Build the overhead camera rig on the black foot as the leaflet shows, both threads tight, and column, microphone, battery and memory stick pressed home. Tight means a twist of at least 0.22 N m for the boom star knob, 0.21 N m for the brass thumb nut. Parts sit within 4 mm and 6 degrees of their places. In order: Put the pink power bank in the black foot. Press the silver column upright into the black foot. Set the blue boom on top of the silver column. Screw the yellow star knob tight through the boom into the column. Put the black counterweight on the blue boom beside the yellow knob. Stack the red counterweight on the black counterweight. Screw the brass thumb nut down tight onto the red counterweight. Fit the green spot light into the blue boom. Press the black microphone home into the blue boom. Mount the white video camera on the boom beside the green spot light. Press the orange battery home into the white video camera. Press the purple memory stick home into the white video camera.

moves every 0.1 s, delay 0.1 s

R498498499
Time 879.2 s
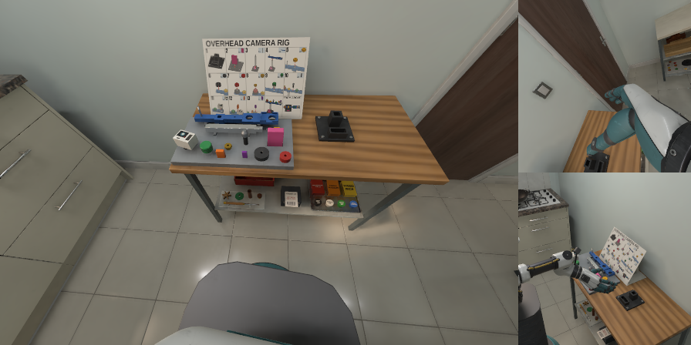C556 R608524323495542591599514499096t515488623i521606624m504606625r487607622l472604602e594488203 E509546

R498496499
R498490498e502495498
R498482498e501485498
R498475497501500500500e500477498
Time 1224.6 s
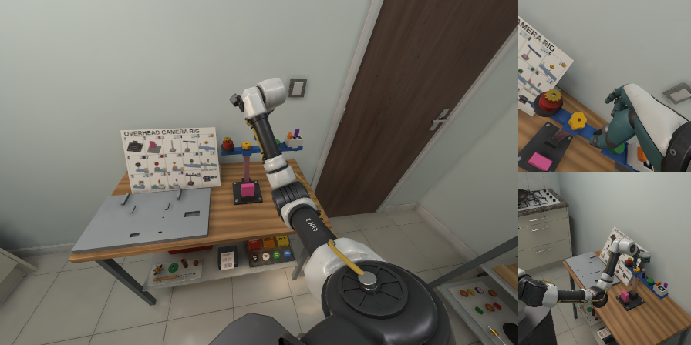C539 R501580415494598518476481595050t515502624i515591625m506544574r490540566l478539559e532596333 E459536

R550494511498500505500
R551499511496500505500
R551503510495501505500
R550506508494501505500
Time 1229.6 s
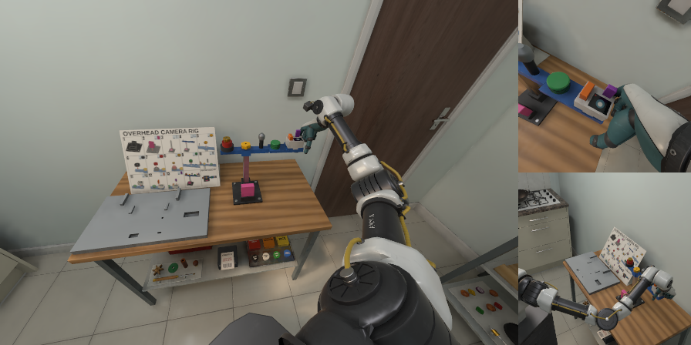C539 R552600416479596481481515597052t515502624i514596625m506544574r490540566l478539559e579578325 E459536

Ri503467499
R500498493i503467498
R500498497i503466498
R499498501
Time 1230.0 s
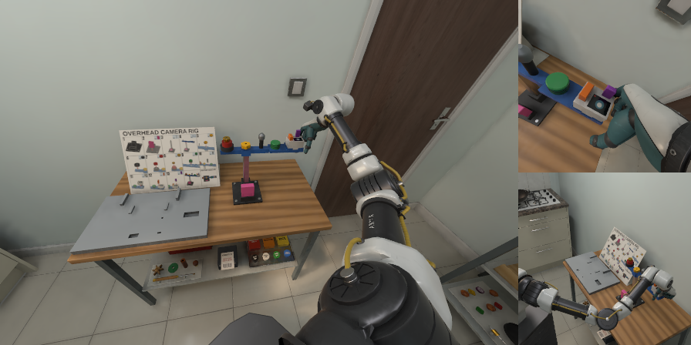C539 R552600416479596481482515597051t515502624i515594625m506544574r490540566l478539559e578578325 E459536

R498498503
R498498503
R498498504
R498498504i501480498
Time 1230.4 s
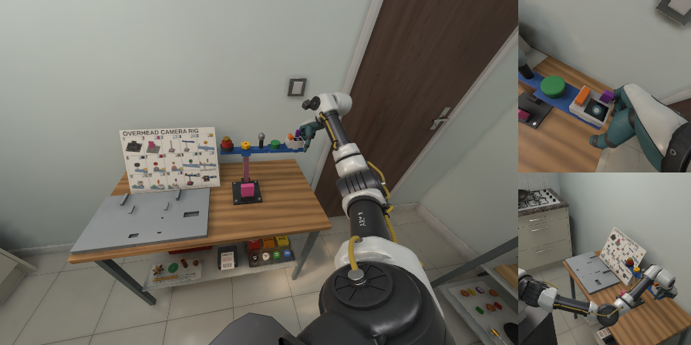C539 R551600419479596480481516597046t515502624i516582626m506544574r490540566l478539559e569580330 E459536

R498497501i501485498
Ri500490499
Ri501494499
Ri500497499
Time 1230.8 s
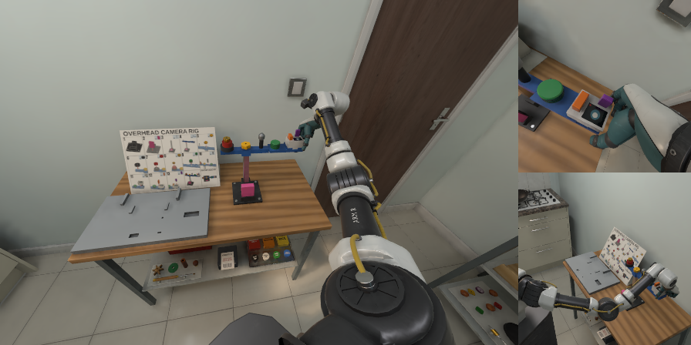C539 R551600422479596480481516597042t515503624i516576626m506544574r490540566l478539559e564580333 E459536

Ri500499500
Ri500501500
Ri500502500
Ri500504500
Ri500505500
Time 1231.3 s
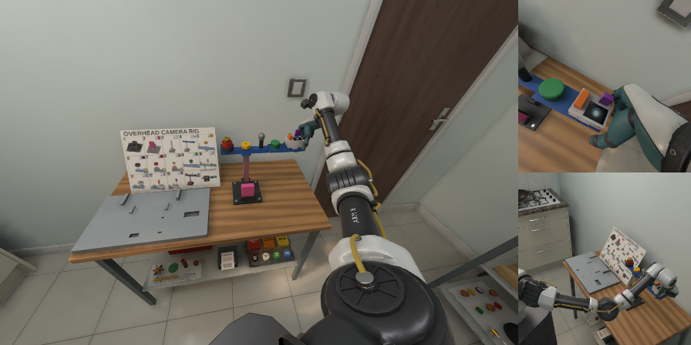C539 R551600422479596480481516597045t515503625i515582626m506544574r490540566l478539559e563580333 E459536

Ri500505500
Ri500506500
Rt500497500i500508500
hold
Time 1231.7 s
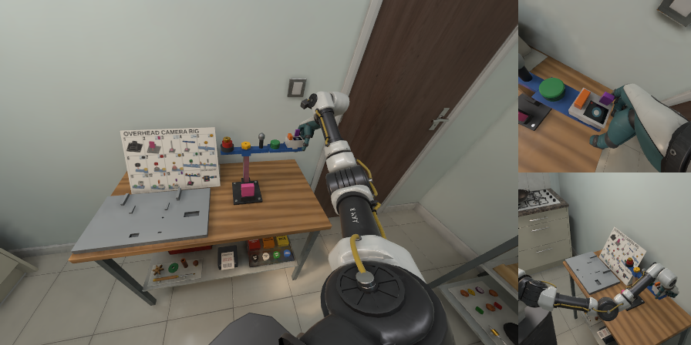C539 R551600422479596480481516597049t515502624i515589626m506544574r490540566l478539559e563580334 E459536

Ri500504499
hold
hold
hold
R500500498503501504500
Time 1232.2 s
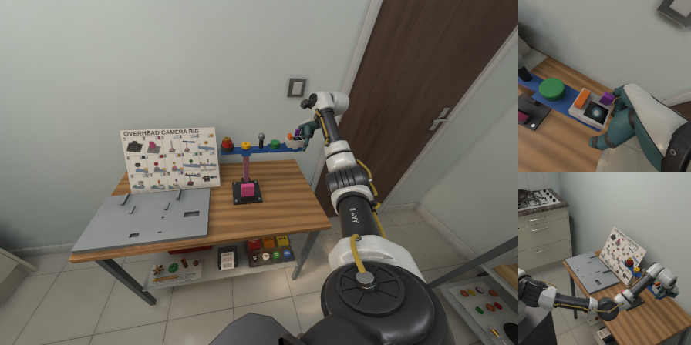C539 R551600422479596480481516597055t515500624i515594625m506544574r490540566l478539559e563580334 E459536

R500502499505502509500
R502502499506503511500
R502501499506503511500
R501502499506502511500
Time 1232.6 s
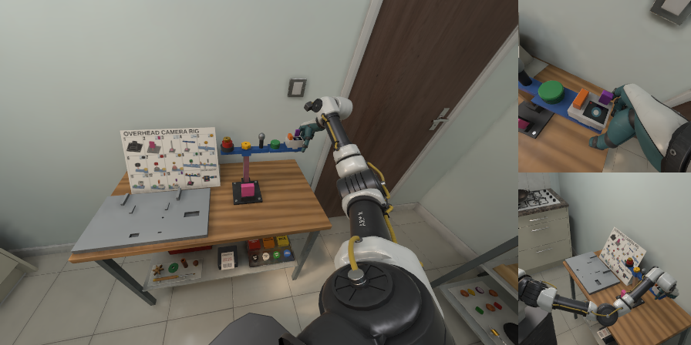C539 R551601423469594486482509598055t515500624i515594625m506544574r490540566l478539559e572580329 E459536

R500502500505502511500
R499500501503502507500
R499499502
R498498503
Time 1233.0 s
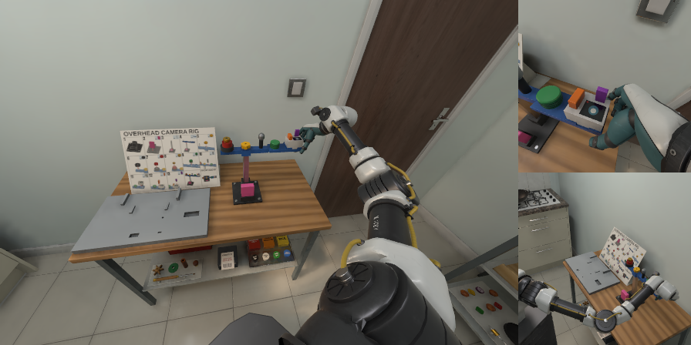C539 R550602424456590493484500599055t515500624i515594625m506544574r490540566l478539559e582577324 E459536

R499499503
R499498502
R499498502
R499498503
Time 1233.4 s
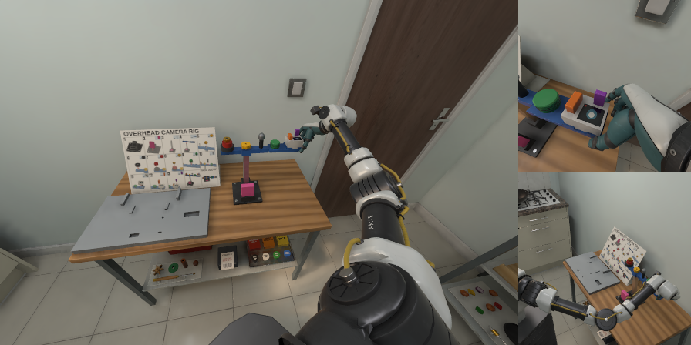C539 R550602426456590493484500599057t515498624i515594625m506544574r490540566l478539559e578579326 E459536

R499499503t500503500
Rt500505500
R499498500t500507501
Rt499508501
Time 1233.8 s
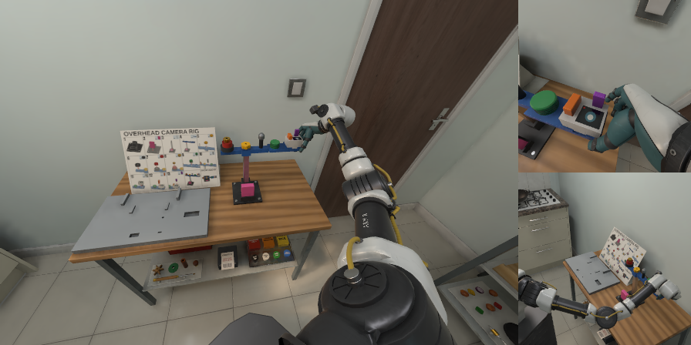C539 R550602428456590493484500599059t516495624i515594625m506544574r490540566l478539559e574580329 E459536

Rt499508501
R499498499t499509501
Rt499510501
Rt499511501
Rt500511501
Rt500512501
hold
Rt500512501
R499498501t500513502
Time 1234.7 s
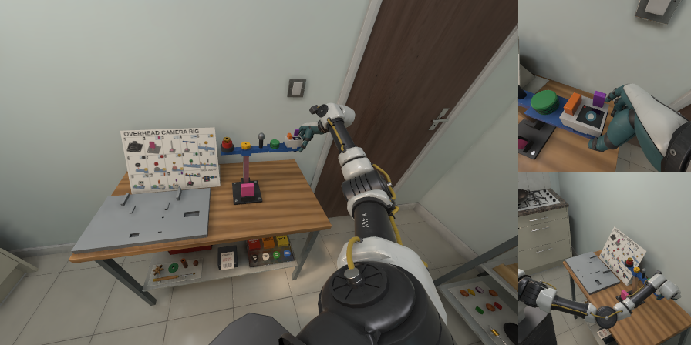C539 R550602428456590493484500599058t515497624i515594625m506544574r490540566l478539559e573580329 E459536

R499498503
R498498504t500514502
R498498504t500516501
hold
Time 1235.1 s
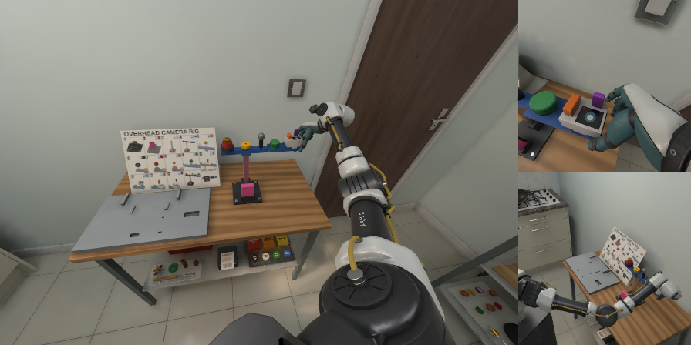C539 R550602429456590493484500599059t515495624i515594625m506544574r490540566l478539559e571580331 E459536

Rt500518501
Rt500519502
Rt500520502
hold
Rt500521501
Rt500521501
Rt500522501
Rt500522501
Rt500522501
Rt501523501
R498499502
R498499503t501524501
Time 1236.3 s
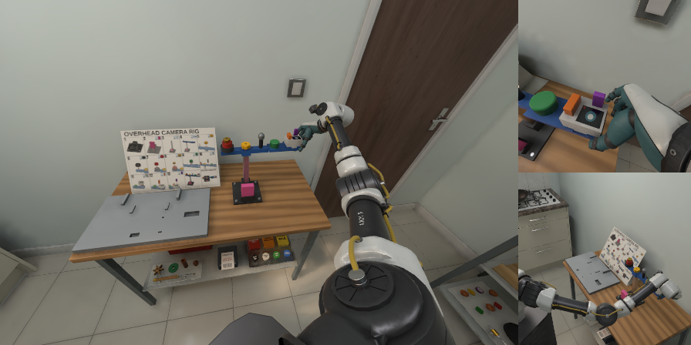C539 R550602429456590493484500599057t515497624i515594625m506544574r490540566l478539559e570580331 E459536

hold
R498498502
R499498499t501524501
R499498497t501525500
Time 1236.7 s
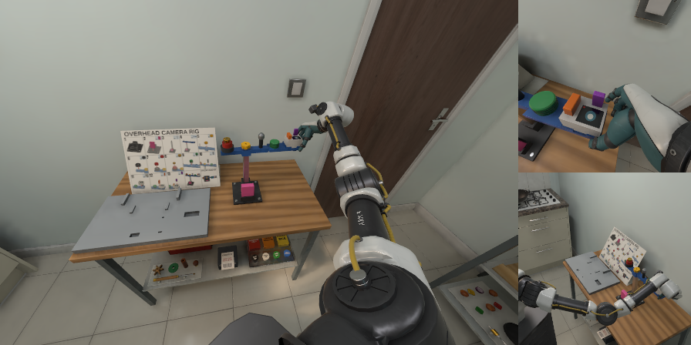C539 R550602430456590493484500599057t515497624i515594625m506544574r490540566l478539559e569580332 E459536

R499498495t501524500
R499498494
R500498494
R499498494t501517500
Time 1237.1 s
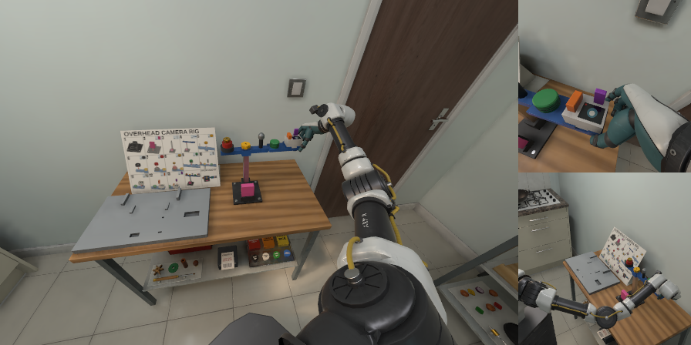C539 R550602427456590493484500599050t515504625i515594625m506544574r490540566l478539559e574580329 E459536

R500498494t501514500
R500498493t501511500
R500498493t501508500
R499498493t500505500
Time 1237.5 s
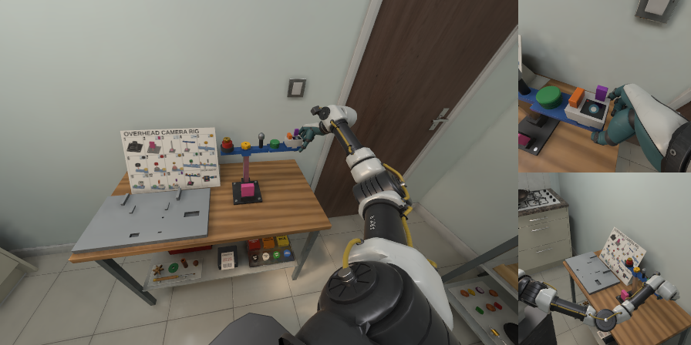C539 R550602425456590493484500599044t515510625i515594625m506544574r490540566l478539559e580578325 E459536

Rt500501500
R499498496t500498500
Rt501495500
Rt501494500
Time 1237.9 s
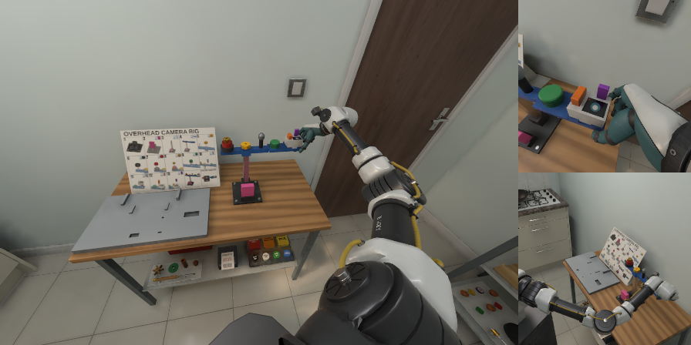C539 R550602423456590493485500599043t515511625i515594625m506544574r490540566l478539559e584575323 E459536

Rt500491499
Rt500489499i500503500
hold
Rt500495500
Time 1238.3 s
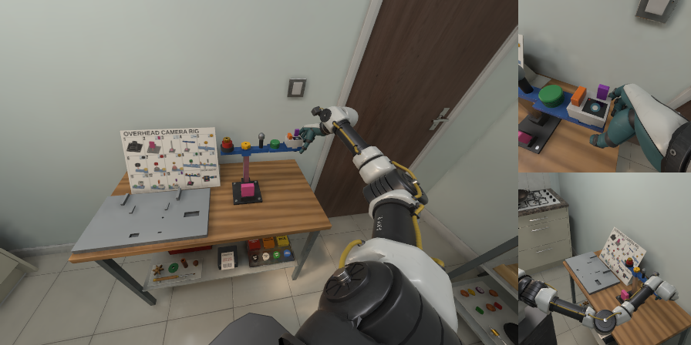C539 R550602423456590493485500599053t515501625i515596625m506544574r490540566l478539559e584575323 E459536

hold
hold
hold
R501493498
R503487499
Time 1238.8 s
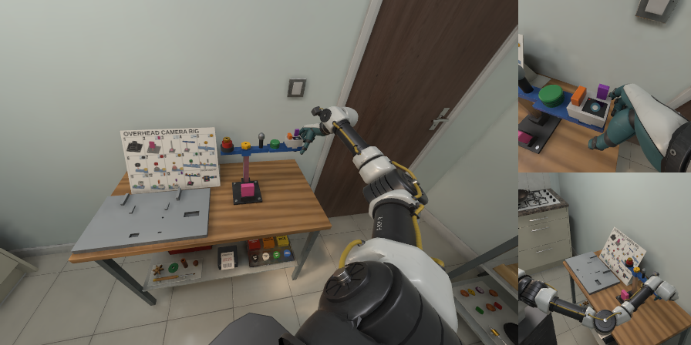C539 R550602423456590493485500599059t515496625i515598625m506544574r490540566l478539559e584575323 E459536

R504481499
R505476499500499500500
R505468498501495500500
R503462496502491499500
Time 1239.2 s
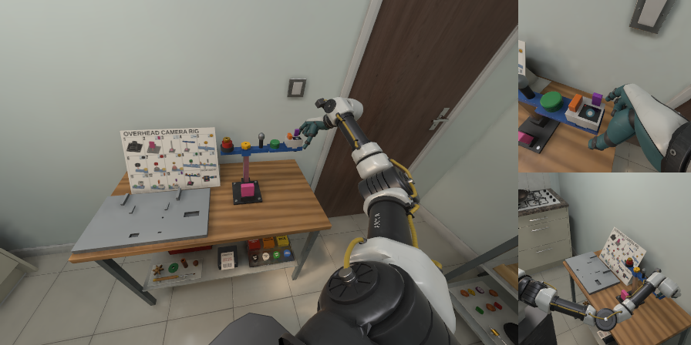C539 R552594424456590493483500599059t515496625i515598625m506544574r490540566l478539559e582574325 E459536

R501458490502487499500
R499457486501485499500
R497456480501483499500
R494455473500482498500
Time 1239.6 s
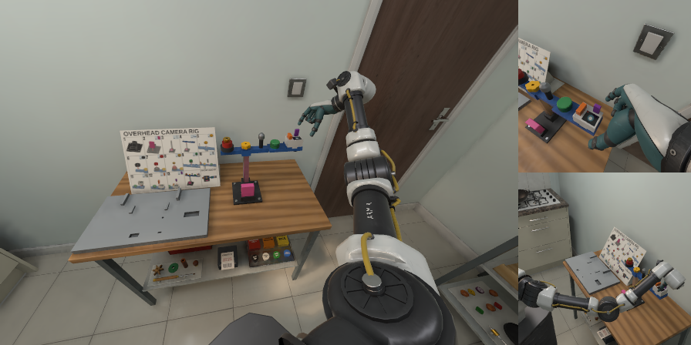C539 R553577420459590487465498594059t515496625i515598625m506544574r490540566l478539559e571570332 E459536

R495461468500483498500
R496471467499485499500
R499487470499487500500
R500502474499489500500
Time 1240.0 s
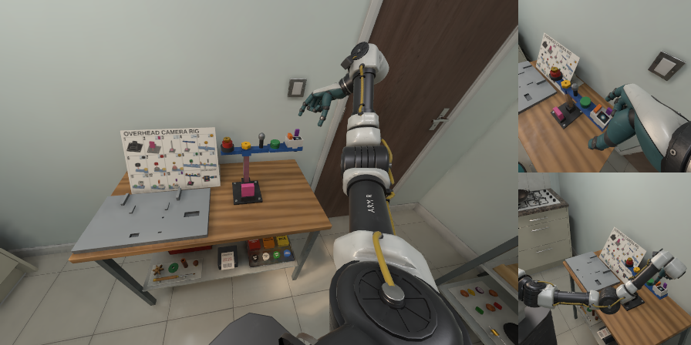C539 R552563408466591478444499583059t515496625i515598625m506544574r490540566l478539559e567563335 E459536

R500508481499492500500
hold
hold
hold
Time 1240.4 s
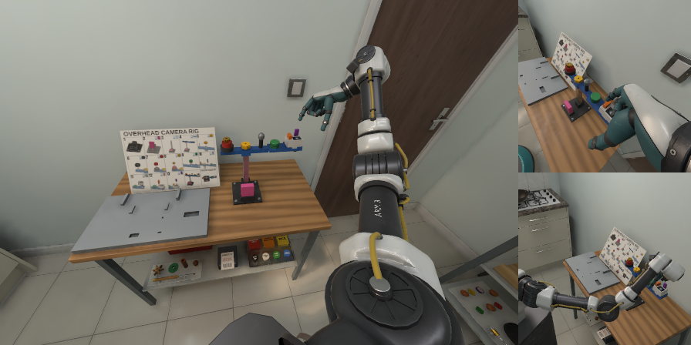C539 R552565403468591474436500577059t515496625i515598625m506544574r490540566l478539559e574565331 E459536

hold
hold
hold
R500499497
hold
